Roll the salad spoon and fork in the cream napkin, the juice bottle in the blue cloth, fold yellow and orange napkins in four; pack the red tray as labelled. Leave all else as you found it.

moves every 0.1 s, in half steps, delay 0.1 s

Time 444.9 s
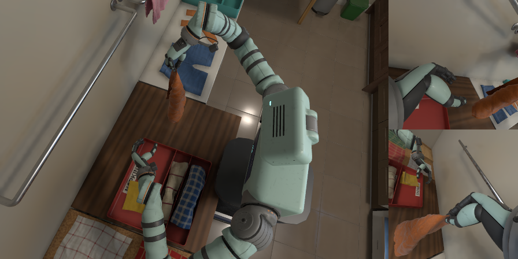C567 R492659376492600495415491449000t513534605i517540605m505537605e557667425 L470697318537533587593479469045t513489605i518432605m503432605e497695203

R499498497500472500500
R499496497500472500500
R502496497500472500500
R502498497500472500500
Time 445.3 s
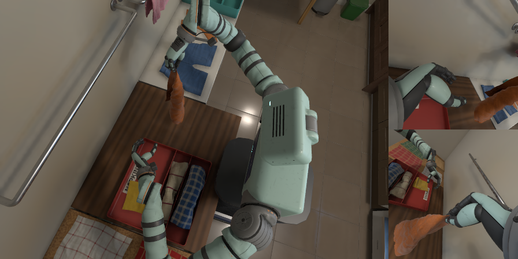C567 R492659376493600493428491431000t513534605i517540605m505537605e554669423 L470697318536533587593479469045t513489605i518432605m503432605e497695203

R501498496500470500500
R501496496500470500500
R501496496502472501500
R502498497502472501500e477504485
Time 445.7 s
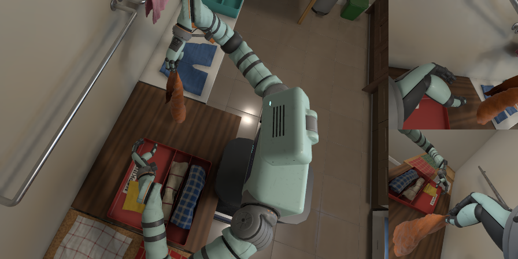C567 R492659375495600492445491417000t513534605i517540605m505537605e550670421 L470697318536533587593479469045t513489605i518432605m503432605e497695203

R502498497501472498500
R501498496501472498500
R501496496500474500500
R501496498500484500500
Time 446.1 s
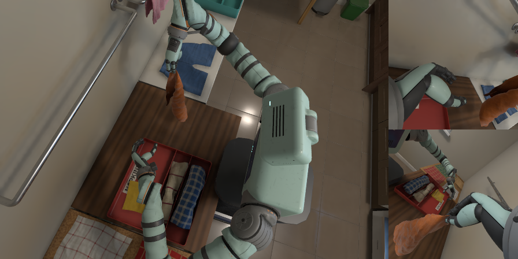C567 R491659374497600492465491407000t513534605i517540605m505537605e546669419 L470697318536533587593479469045t513489605i518432605m503432605e497695203

hold
hold
hold
hold
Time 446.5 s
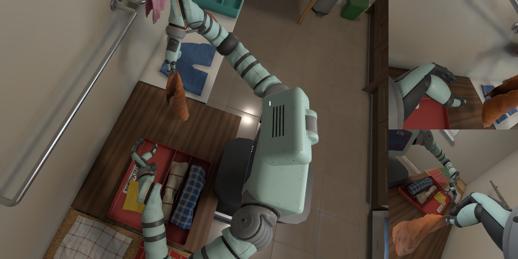C567 R491659374498600492469491405000t513534605i517540605m505537605e545669418 L470697318536533587593479469045t513489605i518432605m503432605e497695203

hold
hold
hold
hold
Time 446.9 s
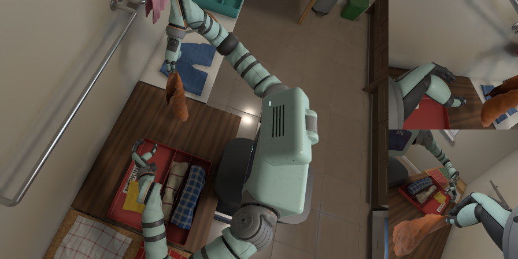C567 R491659374498600492469491405000t513534605i517540605m505537605e545669418 L470697318536533587593479469045t513489605i518432605m503432605e497695203

hold
hold
hold
hold
L509502523498500503500t500495500i500505500m500504500
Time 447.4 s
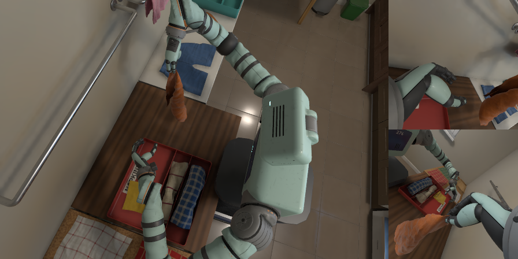C567 R491659374498600492469491405000t513534605i517540605m505537605e545669418 L470697318536533587593479469045t513489605i518432605m503432605e497695203

L514508548496500507500i500503500m500501500
L518510557493500507500t500498500i500502500m500502500
L516508556493500507500t500497500i500502500m500501500
L517508554496500507500t501490498i500507499m500504499
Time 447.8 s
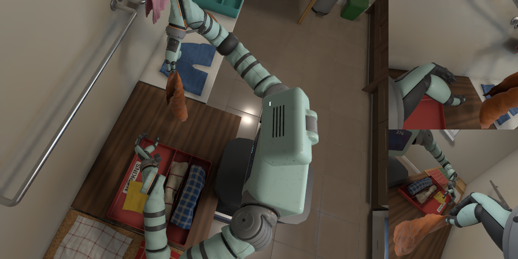C567 R491659374498600492469491405000t513534605i517540605m505537605e545669418 L472699326535537586593482469038t513486605i518435605m503434605e493699211

L518508553496500507500t500498500i500501500m500501500
L518508553493500507500t500492499i500505500m500503500
L517510554493502507500t499505501i500498501m500500501
L515510553496502507500
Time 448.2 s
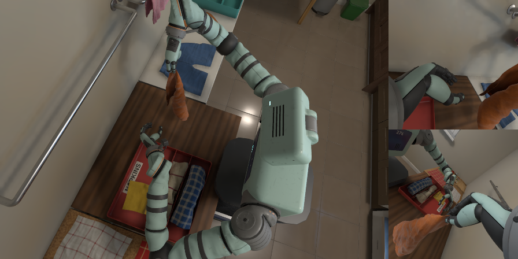C567 R491659374498600492469491405000t513534605i517540605m505537605e545669418 L475702338534543584594485470031t513481604i518438605m503437605e489702224

L516508551496500507500i500497500
L518508553493500507500
L515510553493500507500
L516510551496500507500
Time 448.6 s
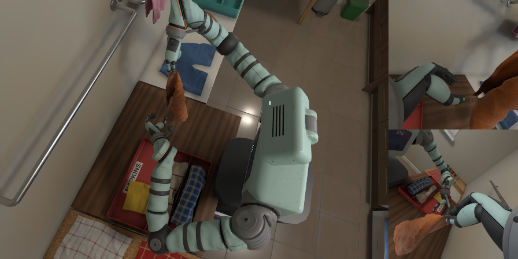C567 R491659374498600492469491405000t513534605i517540605m505537605e545669418 L479705351532549581595488469035t512484605i518437605m503437605e487705237

L516508549496500507500
L512502529
L506498506499500502500
hold
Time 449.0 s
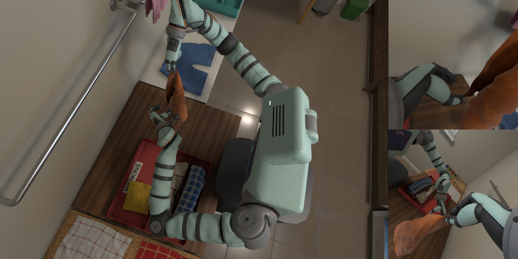C567 R491659375498600492469491405000t513534605i517540605m505537605e545669418 L481707361530553579595491470036t512485605i518437605m503437605e487706248

hold
hold
hold
hold
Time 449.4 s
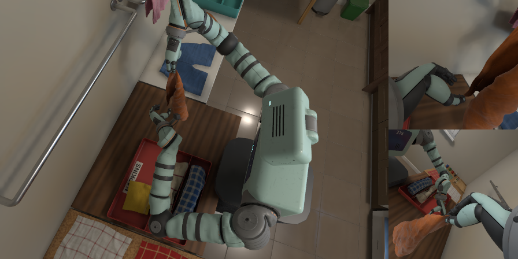C567 R491659374498600492469491405000t513534605i517540605m505537605e545669418 L481707360530553579595492470036t512485605i518437605m503437605e487706248

hold
hold
hold
hold
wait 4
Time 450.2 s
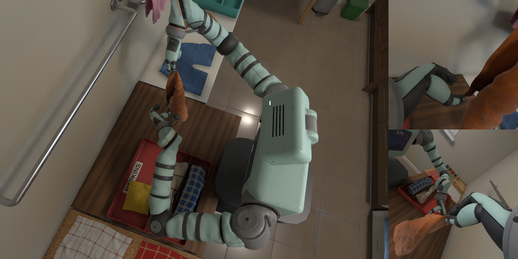C567 R491659375498600492469491405000t513534605i517540605m505537605e545669418 L481707360530553579595492470036t512485605i518437605m503437605e487706248

hold
hold
L503502502503500499500t500495500i500503500m500503500
L506508506504500501500i500502500m500501500
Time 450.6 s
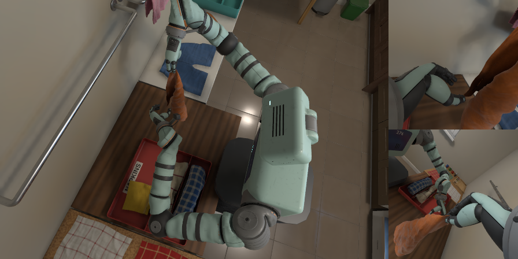C567 R491659375498600492469491405000t513534605i517540605m505537605e545669418 L481707360530553579595492470036t512485605i518437605m503437605e487706248

L504512508504500501500t501489498i500505499m500503499
L504512508506500499500t500498500i500501500m500501500
L506512506t501493498i500504499m500503499
L507510507504498501500t500503500i500500501m500501500
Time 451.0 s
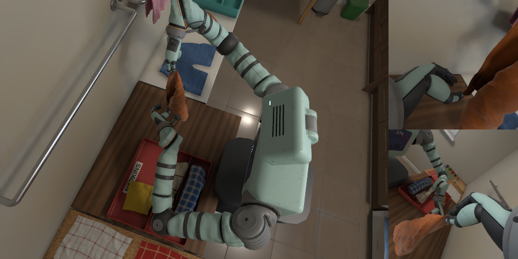C567 R491659375498600492469491405000t513534605i517540605m505537605e545669418 L482711363530550581595492469025t513477604i518440605m503439605e489709249

L507510507506498499500i500501500m500501500
L506510506504500501500
hold
L503500499
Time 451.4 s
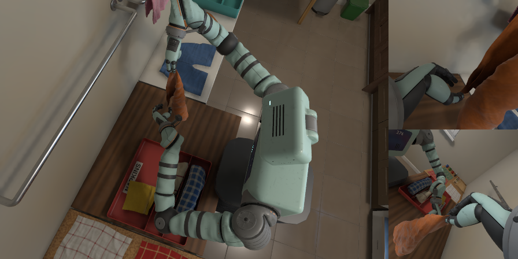C567 R491659375498600492469491405000t513534605i517540605m505537605e545669418 L483713365530547583595493469026t513479604i518441605m503441605e491713250

hold
L501496498
hold
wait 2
L501496496
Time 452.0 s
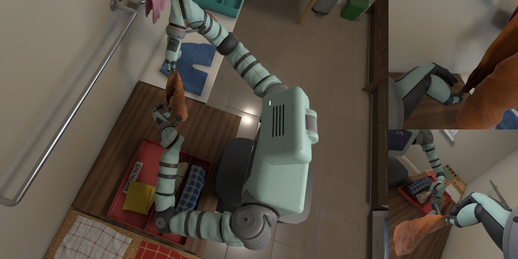C567 R491659375498600492469491405000t513534605i517540605m505537605e545669418 L483713365530547583595493469026t513480604i518442605m503441605e491713250

hold
hold
hold
L504500505
L506502509
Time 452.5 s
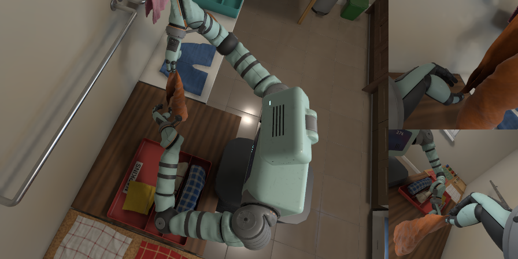C567 R491659375498600492469491405000t513534605i517540605m505537605e545669418 L483713365530547583595493470026t513480604i518442605m503441605e491713250

L508502510
L509502511
L508502513
L505502511
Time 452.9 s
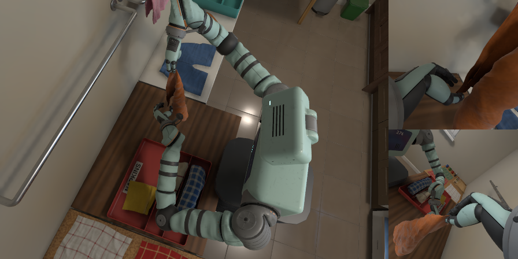C567 R491659375498600492469491405000t513534605i517540605m505537605e545669418 L484714367530547583595493469026t513480604i518442605m503441605e492714253

L504500505
hold
hold
Lt500499500i500501500m500502500
Lt500497500i500504500m500505500
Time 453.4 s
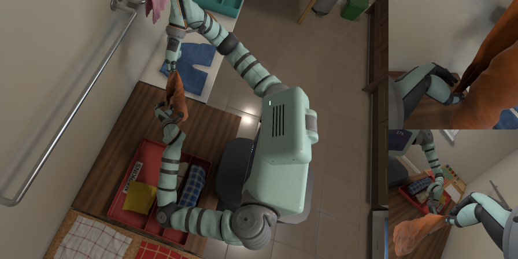C567 R491659375498600492469491405000t513534605i517540605m505537605e545669418 L485715369530547583595493470026t513480604i518442605m503441605e493715254

hold
Lt500497500i500504500m500505500
Lt500497500i500504500m500505500
Li500504500m500505500
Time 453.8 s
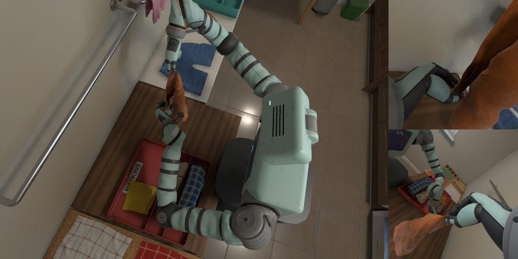C567 R491659375498600492469491405000t513534605i517540605m505537605e545669418 L485715369530547583595493470018t513477604i517446605m503446605e493715254

Lt500497500i500504500m500505500
Li500504500m500505500
Lt500497500i500504500m500505500
Lt500497500i500504500m500505500
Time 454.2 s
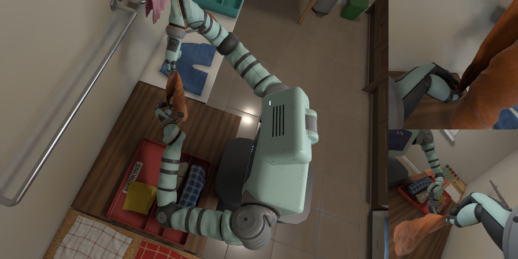C567 R491659375498600492469491405000t513534605i517540605m505537605e545669418 L485715369530547583595493470010t513474604i517450605m503452605e493715254

Lt500497500i500504500m500505500
Lt500497500i500504500m500504500
Lt500497500i500505500
Lt500497501
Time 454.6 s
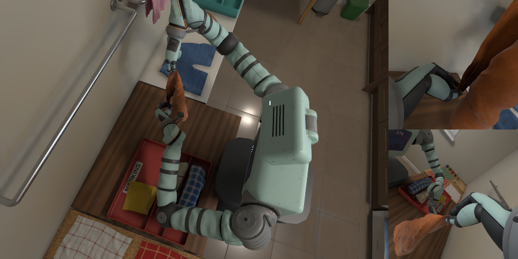C567 R491659375498600492469491405000t513534605i517540605m505537605e545669418 L485715369530547583595493470002t513470604i518455605m503458605e493715254

Lt499497501i500504500m500502500
Lt499496500i500505499m500504500
Lt500494500
Lt500492499
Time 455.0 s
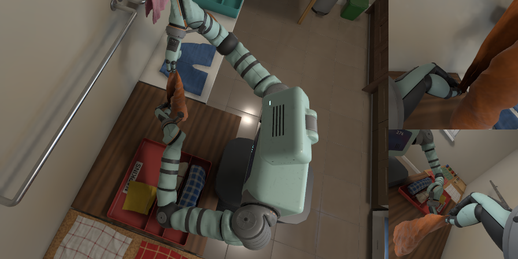C567 R491659375498600492469491405000t513534605i517540605m505537605e545669418 L485715369530547583595493470000t513469605i518458605m503460606e493715254

Lt500494499i500502499
Lt501488496i499508497m501505498
Lt502481492i498513494m501507496
Lt502478490i497516493m501508495
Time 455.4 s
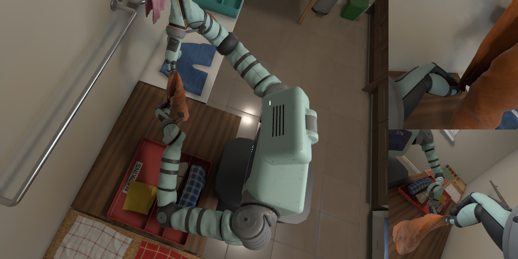C567 R491659375498600492469491405000t513534605i517540605m505537605e545669418 L485715369530547583595493470000t513467605i518458606m504461606e493715254

Li497515493
hold
hold
Lm502506497
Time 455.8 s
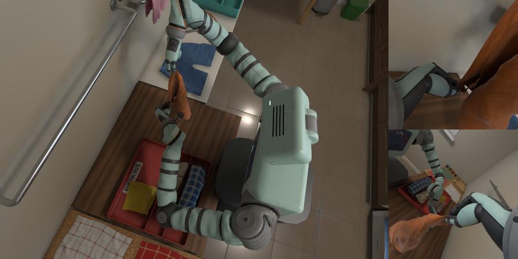C567 R491659375498600492469491405000t513534605i517540605m505537605e545669418 L485715369530547583595493470000t512465605i519460605m502463605e493715254

hold
hold
hold
hold
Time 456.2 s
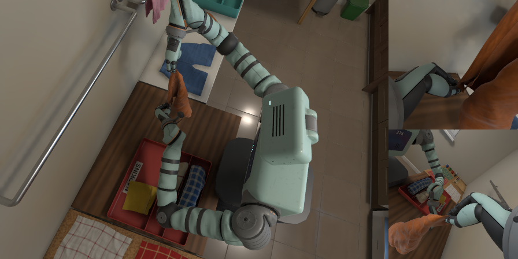C567 R491659375498600492469491405000t513534605i517540605m505537605e545669418 L485715369530547583595493469000t512464604i519460605m502463605e493715254

hold
hold
hold
hold
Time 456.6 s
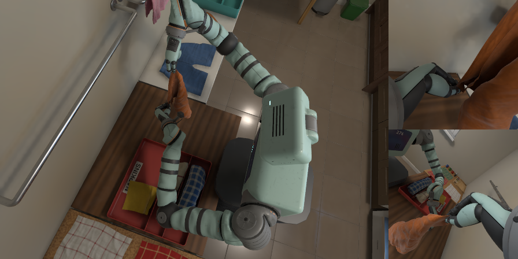C567 R491659375498600491469491405000t513534605i517540605m505537605e545669418 L485715369530547583595493469000t512464604i519460605m502463605e493715254

hold
R503496499499500502500 L501496496
R506498506498500503500 L499490487493500500500e486478493
R508498513497502505500 L497484479486502500500
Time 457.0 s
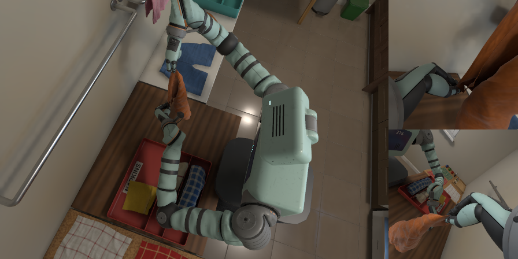C567 R491659375497600491469490405000t513534605i517540605m505537605e546669418 L485715369530548582595493470000t512464604i519460605m502463605e493715254

R508498517495502504500 L495480475483502501500
R508500517495502504500 L495480475480502501500
R506500516495502504500 L495480475480502501500
R506500516495502504500 L495478475482502502500
